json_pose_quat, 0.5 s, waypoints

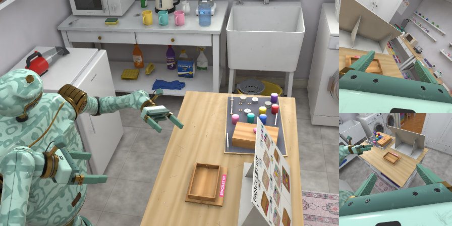R 351 -98 1287, 53 65 -55, 80 -60 6, 110. L 418 307 1122, 85 -51 -14, -41 -81 42, 110. Base. Camera 862 -670 2013, -33 72 -61, 93 35 -8
{"right": {"position": [0.351, -0.098, 1.287], "rotation": [0.188, -0.782, -0.406, -0.434], "gripper": 0.110}, "left": {"position": [0.418, 0.307, 1.122], "rotation": [0.310, 0.755, -0.038, 0.577], "gripper": 0.110}, "base": [0.000, 0.000, 0.000]}

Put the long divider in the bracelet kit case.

{"right": {"rotation": [0.189, -0.783, -0.405, -0.433]}, "left": {"position": [0.419, 0.307, 1.123]}, "base": [-0.005, 0.033, -0.061]}
